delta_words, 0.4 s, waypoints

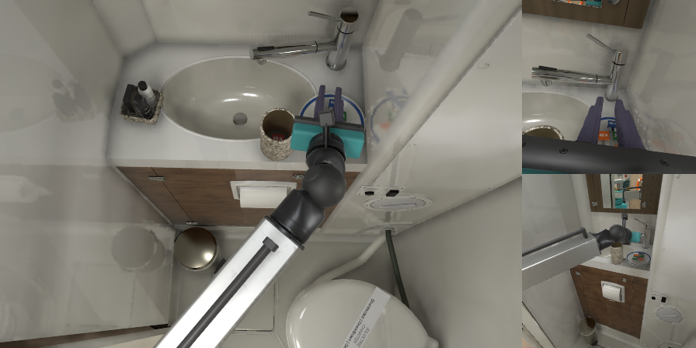R 141 848 435, 14 47 87, 99 -1 -16, 22. Camera 999, 0 96 29, 100 0 0

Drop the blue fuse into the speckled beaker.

R right 27 down 79 away 9 tipaway 12 cw 4 tipright 2 open 34
